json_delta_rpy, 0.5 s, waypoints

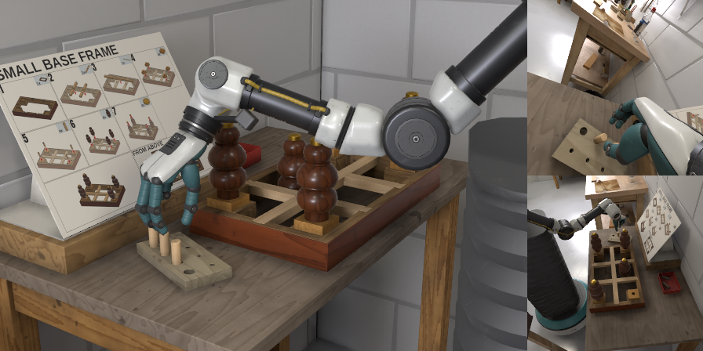R 591 -95 91, 0 0 -100, 64 76 0, 31, tips 15 24 124, 24 70 126, 6 70 125, -10 40 66, -22 39 59. Base. Camera 178 949 566, 23 -91 -34, -97 -24 -1

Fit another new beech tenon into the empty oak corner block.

{"arm": {"position": {"x": -2.4, "y": -2.8, "z": -40.4}, "rotation": {"roll": 0.0, "pitch": -0.1, "yaw": 0.0}, "thumb": {"thumb_x": -0.3, "thumb_y": -0.3, "thumb_z": 0.0}, "index": {"index_x": -0.7, "index_y": 0.4, "index_z": -0.7}, "middle": {"middle_x": 0.0, "middle_y": 0.1, "middle_z": 0.0}, "ring": {"ring_x": 0.0, "ring_y": 0.0, "ring_z": 0.2}, "little": {"little_x": 0.2, "little_y": 0.0, "little_z": 0.0}}, "base": {"forward": -0.1, "left": 0.1, "turn_left": 0.0}}
